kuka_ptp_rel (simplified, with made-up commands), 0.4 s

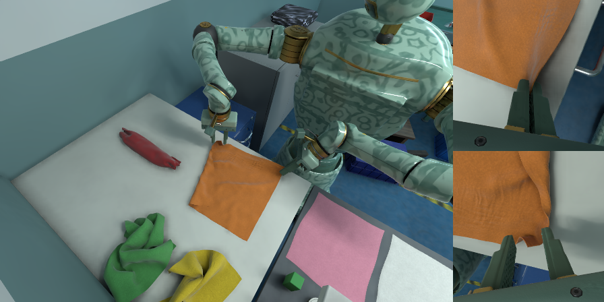R joints 107 63 -95 117 123 -106 55, 476 -290 844, -1 0 -100, 54 -84 0, 31. L joints 109 14 -114 130 59 -77 74, 420 -47 807, 45 -41 -79, -89 -23 -39, 2. Torso joints 191. Base. Camera 854 4 1405, -50 -34 -79, -61 79 4

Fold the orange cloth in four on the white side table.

R: PTP_REL {A1 -3.80, A2 1.89, A3 4.55, A4 2.63, A5 -0.03, A6 -2.16, A7 -30.54}
L: GRIP(3.0)
